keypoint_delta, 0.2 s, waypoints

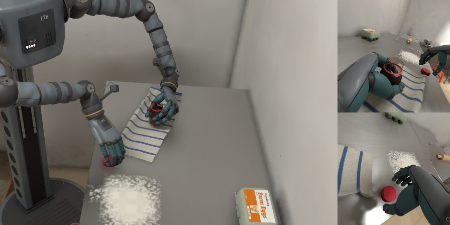R -110 973 1016, 0 100 -1, 71 0 -70, 63, tips 15 8 124, 21 86 125, 4 86 125, -13 86 121, -28 88 109. L 19 964 1199, -59 49 -65, -60 27 75, 25, tips 24 -26 123, 22 -65 123, 3 -67 124, -11 -44 55, -22 -42 50. Camera 1010, 5 61 79, 100 -8 0

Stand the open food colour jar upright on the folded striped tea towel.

R495457493495499506506499495t500496500i500504500m500504500r500504500l501502500 L500509500508496489490504511t498455478i499519493m502523489r500500501l500500500
